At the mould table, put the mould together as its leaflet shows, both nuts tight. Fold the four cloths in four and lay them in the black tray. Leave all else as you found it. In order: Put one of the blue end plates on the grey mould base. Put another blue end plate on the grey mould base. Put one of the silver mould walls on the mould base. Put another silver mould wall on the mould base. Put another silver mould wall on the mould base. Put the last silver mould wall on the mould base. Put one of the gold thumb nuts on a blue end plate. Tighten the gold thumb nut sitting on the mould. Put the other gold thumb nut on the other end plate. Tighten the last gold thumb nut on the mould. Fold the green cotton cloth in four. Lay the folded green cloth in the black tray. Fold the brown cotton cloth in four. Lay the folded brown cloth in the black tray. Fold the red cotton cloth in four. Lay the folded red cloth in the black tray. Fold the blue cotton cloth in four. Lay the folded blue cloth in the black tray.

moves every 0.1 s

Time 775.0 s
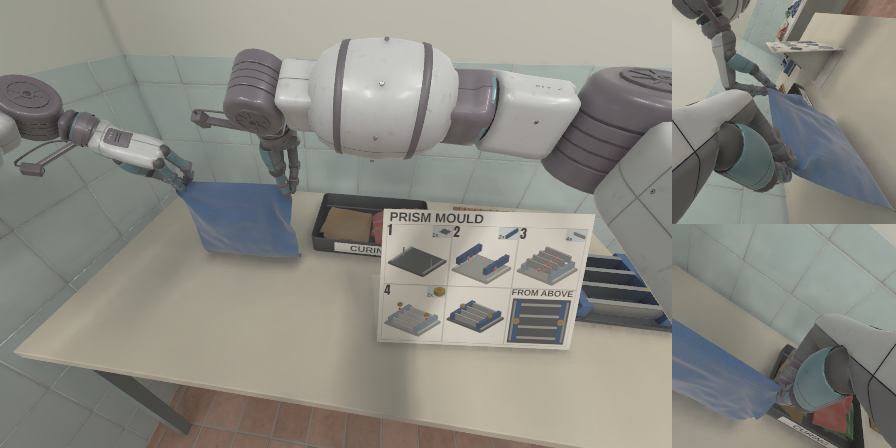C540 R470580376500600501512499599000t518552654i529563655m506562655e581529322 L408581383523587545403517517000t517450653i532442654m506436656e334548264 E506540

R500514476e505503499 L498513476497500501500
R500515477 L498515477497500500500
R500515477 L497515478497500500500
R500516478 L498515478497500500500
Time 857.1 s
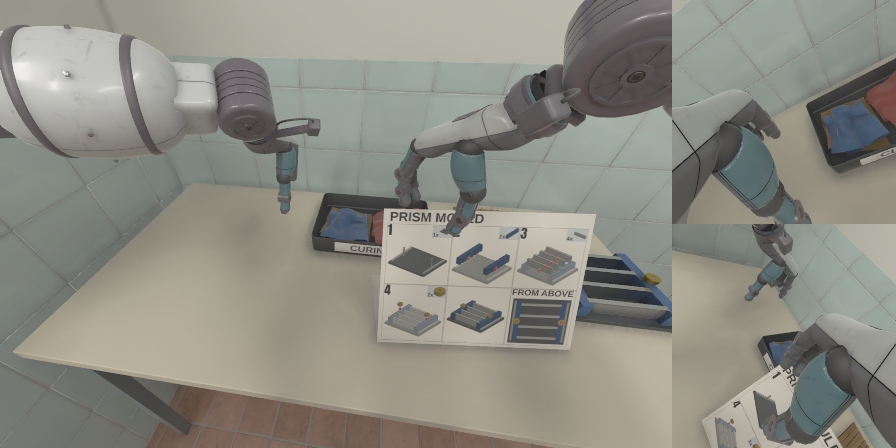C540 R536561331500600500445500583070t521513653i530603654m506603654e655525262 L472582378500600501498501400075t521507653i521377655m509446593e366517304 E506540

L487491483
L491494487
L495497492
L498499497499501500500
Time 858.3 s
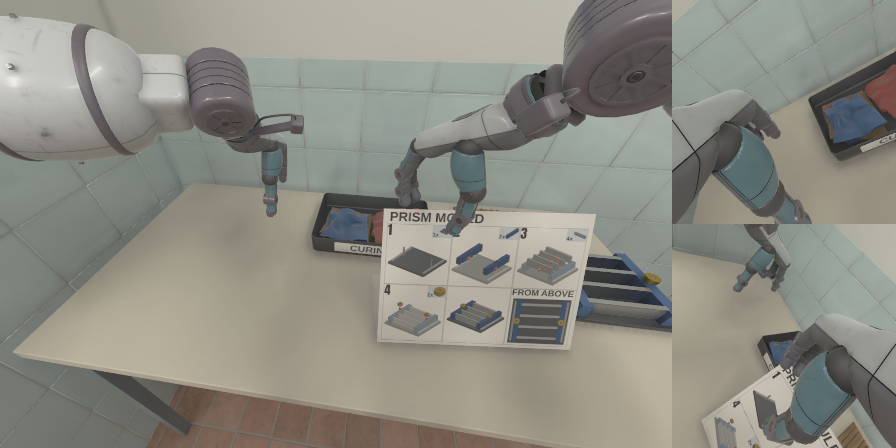C540 R536561331500600500445500583070t521513653i530603654m506603654e655525262 L468579372500600500497500400075t521507653i521377655m509446593e361517299 E506540

hold
hold
hold
hold
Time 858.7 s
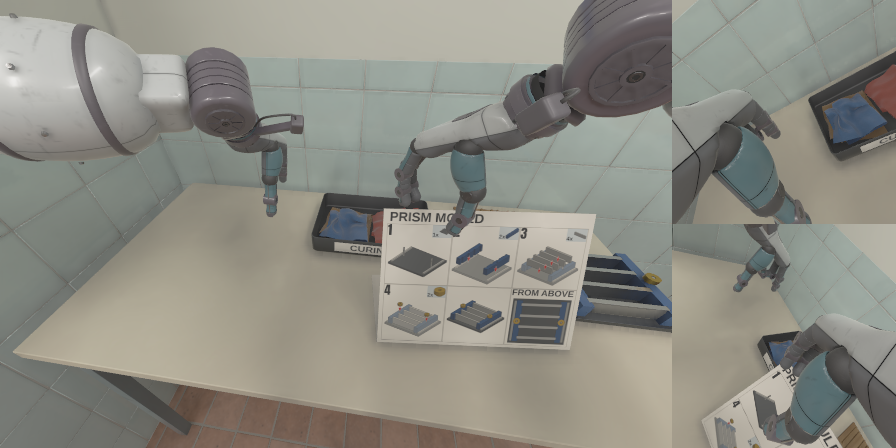C540 R536561331500600500445500583070t521513653i530603654m506603654e655525262 L468579372500600500497500400075t521507653i521377655m509446593e361517299 E506540

done
